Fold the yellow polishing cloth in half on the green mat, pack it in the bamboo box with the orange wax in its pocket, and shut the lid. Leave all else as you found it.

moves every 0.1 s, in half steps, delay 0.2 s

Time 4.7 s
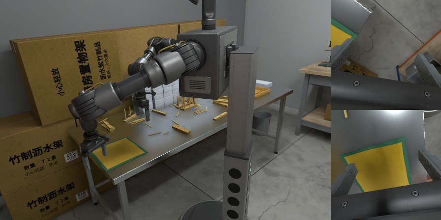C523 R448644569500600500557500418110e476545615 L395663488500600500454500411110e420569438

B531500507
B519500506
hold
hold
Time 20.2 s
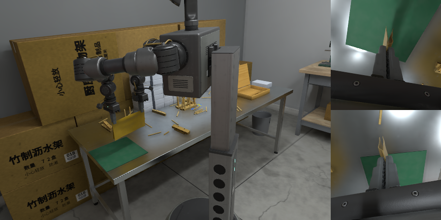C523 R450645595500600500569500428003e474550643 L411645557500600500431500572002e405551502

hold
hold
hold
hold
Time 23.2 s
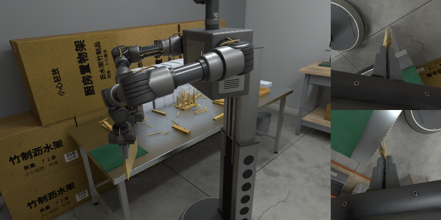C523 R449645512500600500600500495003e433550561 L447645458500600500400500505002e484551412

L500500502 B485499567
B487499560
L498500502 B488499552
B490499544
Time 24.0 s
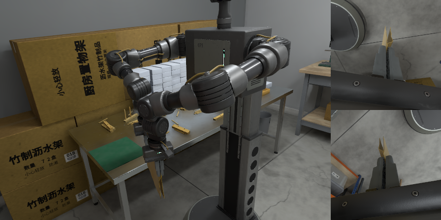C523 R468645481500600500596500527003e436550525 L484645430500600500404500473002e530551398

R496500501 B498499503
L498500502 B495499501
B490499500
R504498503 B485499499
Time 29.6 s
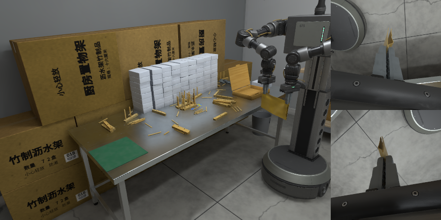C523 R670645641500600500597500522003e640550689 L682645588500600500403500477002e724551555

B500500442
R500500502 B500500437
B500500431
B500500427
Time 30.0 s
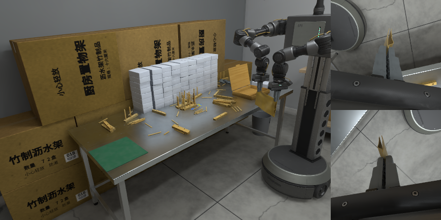C523 R665645658500600500600500507003e643550712 L669645604500600500400500493002e704551566

L500498502 B500500422
B500500420
B500500418
R502498502 B500500416
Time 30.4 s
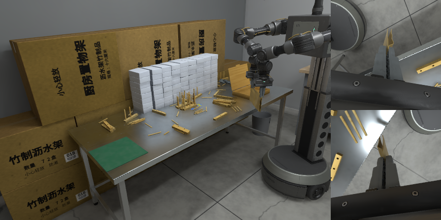C523 R663645683500600500599500485003e654550741 L655645630500600500401500515002e680551586

L502500500 B500500415
B500500415
B500500416
B500500417
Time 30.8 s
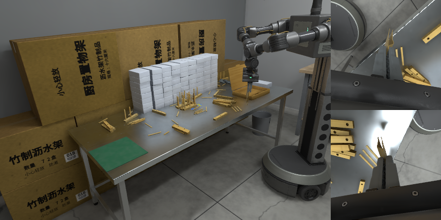C523 R667645712500600500592500461003e673550769 L646645662500600500408500539002e660551613

B500500421
B500500424
B500500427
R500500498 B500500432
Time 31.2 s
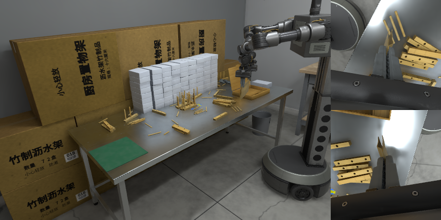C523 R678645737500600500580500440003e697550791 L646645693500600500420500559002e647551642

B500500439
B500500445
L499500496 B500500452
B500500459
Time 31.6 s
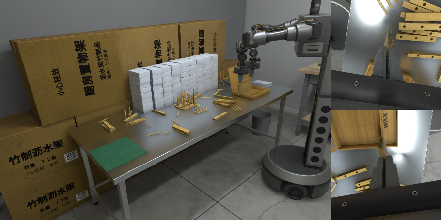C523 R691645755500600500567500426003e719550804 L651645719500600500433500574002e642551667

B500500466
B500500474
R498500500 B500500483
R498500498 L499500496 B500500491
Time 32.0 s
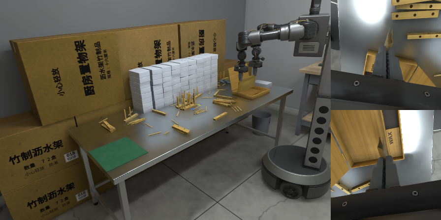C523 R700645764500600500558500419003e732550809 L656645732500600500442500581002e641551680

hold
hold
hold
L500498500
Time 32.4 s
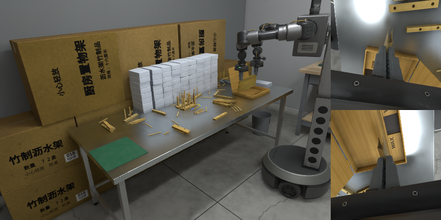C523 R702645766500600500556500417003e734550810 L657645735500600500444500583002e641551682

hold
hold
hold
hold
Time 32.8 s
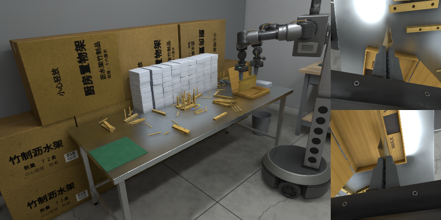C523 R702645766500600500556500417003e734550810 L657645735500600500444500583002e641551682

hold
hold
hold
hold
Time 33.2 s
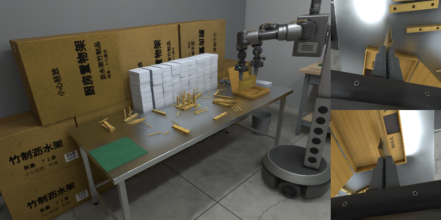C523 R702645765500600500556500417003e734550810 L657645735500600500444500583002e641551682

hold
hold
hold
hold
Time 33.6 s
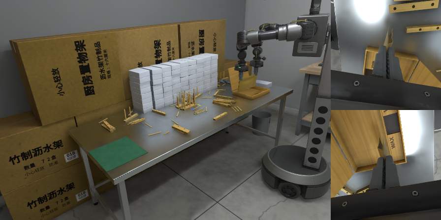C523 R702645766500600500556500417003e734550810 L657645735500600500444500583002e641551682

hold
hold
hold
hold
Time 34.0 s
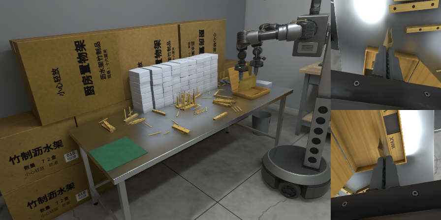C523 R702645766500600500556500417003e734550810 L657645735500600500444500583002e641551682

R502502513504500503500 L504502513504500503500
R507504528507500505500 L507504528507500505500
R512508551513498509500 L512508551513500509500
R515512570516498511500 L516512572516500511500
R518514585520500514500 L520514585520500514500
R519516589522500514500 L521514592521498516500
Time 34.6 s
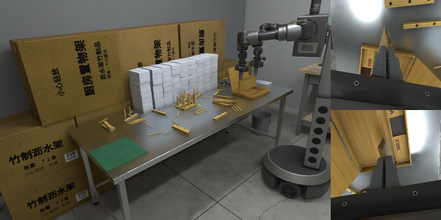C523 R703646773495600506557508418003e738550814 L659646742496600506444492582002e644553687

R519516591524500515500e541502532 L521516592523498517500
R519514589524500515500e543502533 L519516591523500517500
R519514589523500517500e549508532 L519516589523502517500
R518518587521500516500e553512533 L519516589524500515500
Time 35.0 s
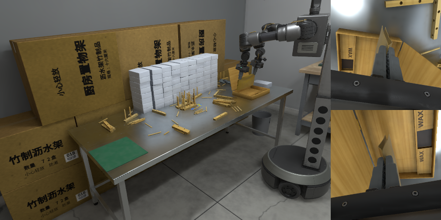C523 R707650792485597521555526421003e747551821 L663650761485597521445475579002e652558697

R515524578518500514500 L515522580520500514500
R510530565515500509500 L510530565516500511500
R499536547509500506500 L499536547511500506500
R488538532 L488538532506500503500
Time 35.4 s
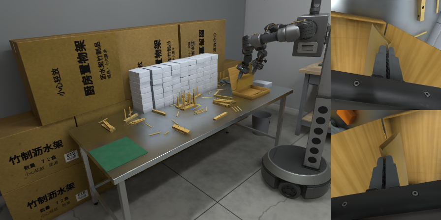C523 R711654809476591534552542425003e757555826 L667654778476591534448459575002e661564705

R481534527502498502500 L481536527
R481530525 L481530527
R486524520 L488526520502500500500
R496524509 L494522509
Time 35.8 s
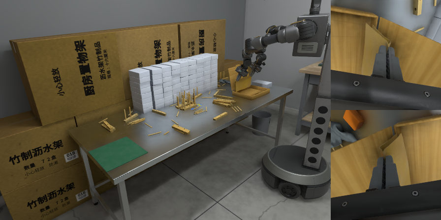C523 R708662816474589537551545427003e760560826 L664662785474589537449455573002e668569708

R506522491 L505522493
R515522476 L514522478
R523526464e492522490 L523528464e485510481
R531532455e491528486 L529534455e483514480
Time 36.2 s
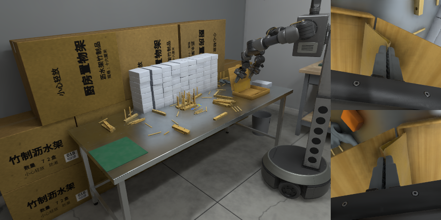C523 R708667817474589537551545427003e760563826 L664667786474589537449455573002e669573708

R534540452 L534542452
R536548452 L534548450
R533550454 L536550452
R534548452e514560480 L533548454
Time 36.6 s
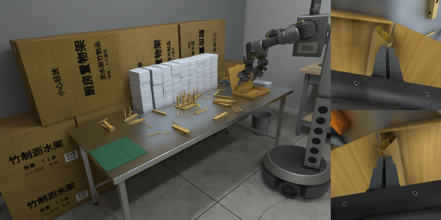C523 R714674808474589537551545427003e759571823 L670674777474589537449455573002e667577703

R532546453e516558481 L531544455
R531542457 L531542457
R528538459 L530540459
R528536463 L526536462
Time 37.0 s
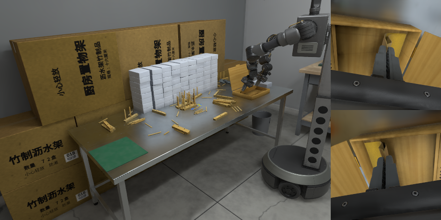C523 R721684798474589537551545427003e761582819 L677684768474589537449455573002e666584698

R520528471 L520526471
R514516482 L514518480
R506508491
hold
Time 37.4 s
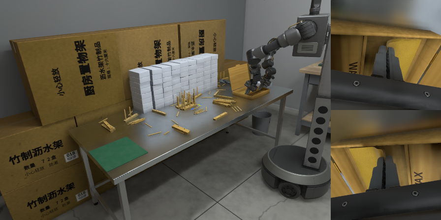C523 R725691791474589537551545427003e762588816 L682690761474589538449454573002e667589695

R500500500
hold
hold
hold
R500500500500500500510 L500500500500500500510
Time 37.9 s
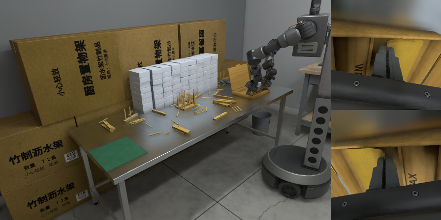C523 R726691791474589537551545427003e762588815 L682691760474589537449455573002e667589695

R500498500500500500509 L500500500500500500508
hold
hold
R500498500502500500509 L500498498500500500510
R500496500 L500496498
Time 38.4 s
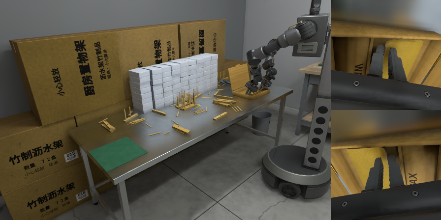C523 R726691791474589537551545427012e762588816 L682691760474589537449455573010e667589695

R500486498 L500488500
R500472500e498488508 L500476500e491482504
R501452506498502502511e503476515 L500458500500500500503e483470505
R501436515495506503500e512466525 L500436500e475460503
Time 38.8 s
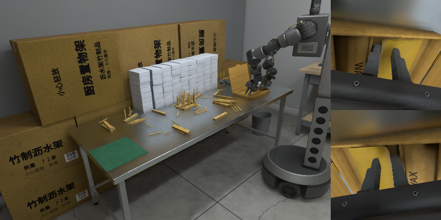C523 R726688791474589538551546427021e762587816 L682689760474589537449455573020e666587695

R501430537493514507513e533456541 L500418500500500500505e471454501
R502438565488522510500 L500404502e471448503
R505446589483530515513 L500398502e473444505
R504450603478534518500 L502398502e480442510
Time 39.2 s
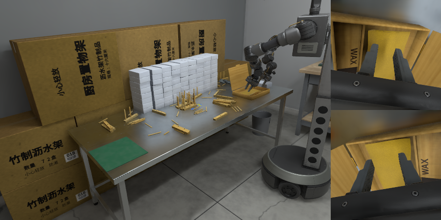C523 R726675798473590535542544421045e769578824 L682673760474589538449454573028e660578696

R505452609476536518513 L502414500e484446511
R505452611476536518500 L500440500e490462508
R503452611476538518507 L498466500
R503458609476536518500 L498486500
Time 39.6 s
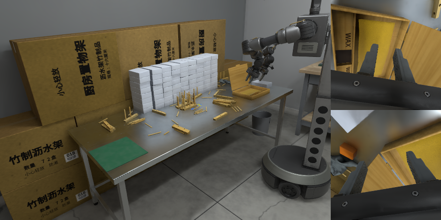C523 R728665820470591528515533407071e790564834 L682655760474589538449454573028e656568697

R503472611477538516500
R505496609477536514500
R502522604477536514500
R499544600477534512500
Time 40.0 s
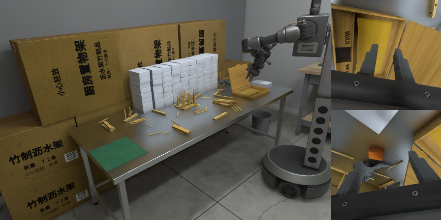C523 R728659843466592521486517402078e803559836 L682653760474589537449454573028e656567698

R480554580480528510500e461532492
R456554550486520508500
R431552521493512505500
R413548497
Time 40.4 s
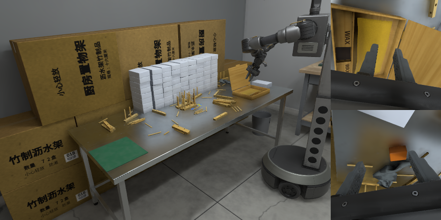C523 R725669860463592515466501406078e797565834 L682653760474589537449455573028e656566698

R417538488
R436526485
R465516491
R485508495
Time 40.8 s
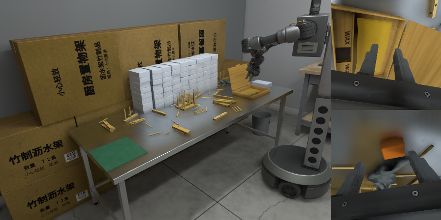C523 R709677859462591514464500407078e780574829 L682654760474589537449455573028e656567698

hold
hold
R500498498
hold
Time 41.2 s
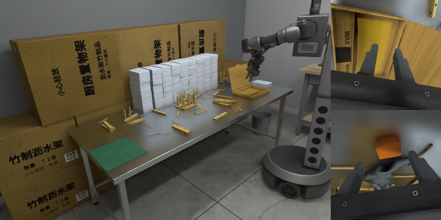C523 R707678859462591515464500407078e778575828 L682654760474589537449455573028e656567698

hold
R494510499500502500500
R488520500500504500500
R482532499500506500500
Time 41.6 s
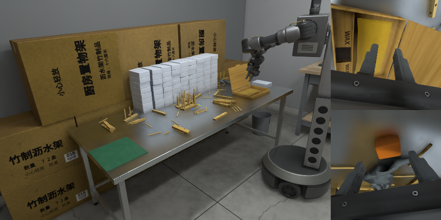C523 R707679859462591515463500407078e777575828 L682654760474589537449455573028e656567698

R478540500500506500500
R480542500500506500500
R483536503
R489526504
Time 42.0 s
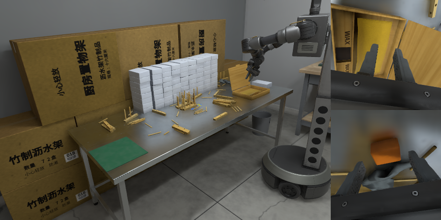C523 R703685859463591516460500408078e772580824 L682654760474589537449455573028e656567698

R491518504
hold
hold
hold
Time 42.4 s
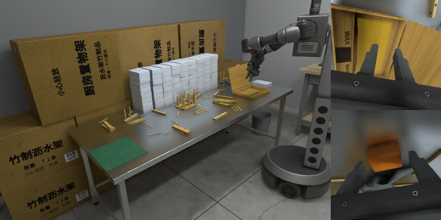C523 R701691860463591516459500409078e764587818 L682654760474589537449455573028e656567698

R500500500500500500462
hold
hold
hold
hold
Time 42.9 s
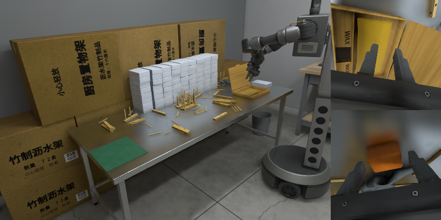C523 R701691860463591516459500409062e764587817 L682654760474589537449455573028e656567698

hold
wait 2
R500486500
R502472500
R505448507e527452538
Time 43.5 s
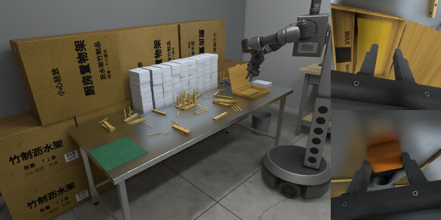C523 R701691860463591516459500409055e765586818 L682654760474589537449455573028e656567698

R509430514
R519414536
R529414550
R534414564
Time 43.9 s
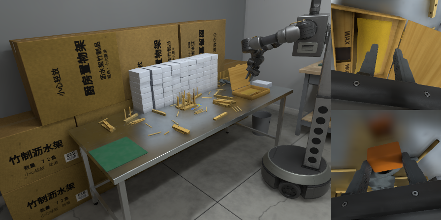C523 R702679862463591517459500409055e772575827 L682654760474589537449455573028e656566698

R539420561500498498500
R544432535501492496500
R547450497503484493500
R552470451504474489500e559456522
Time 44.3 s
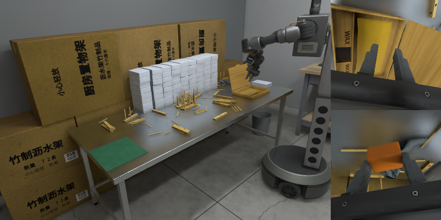C523 R710662874463592517460501408055e781564833 L682654760474589537449455573028e656566698

R557486417505468487500e566462517
R558496399505464487500e561474512
R559498393503462486500e553478508
R557498393503462486500e546482505
